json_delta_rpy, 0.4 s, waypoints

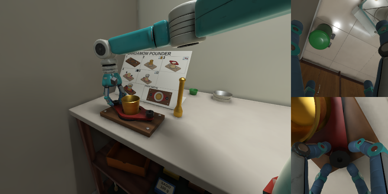R 574 -242 55, -9 -3 -100, 88 46 -9, 39, tips 0 -26 123, 27 0 123, 0 26 123, -27 0 123. L 353 319 319, 0 0 -100, 0 -100 0, 126, tips 0 73 123, 73 0 123, 0 -73 123, -73 0 123. Base. Head -40 23. Camera 148 -59 262, 71 -59 -39, -64 -77 0

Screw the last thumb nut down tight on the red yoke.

{"right": {"position": {"x": 0.1, "y": 0.7, "z": 0.3}, "rotation": {"roll": 0.0, "pitch": 0.1, "yaw": -1.9}, "grip": 0.25, "thumb": {"thumb_x": 0.0, "thumb_y": 4.0, "thumb_z": 0.0}, "index": {"index_x": -5.0, "index_y": 0.0, "index_z": 0.0}, "middle": {"middle_x": 0.0, "middle_y": -4.0, "middle_z": 0.0}, "ring": {"ring_x": 4.0, "ring_y": 0.0, "ring_z": 0.0}}, "left": {"position": {"x": 0.1, "y": 0.1, "z": 0.0}}}
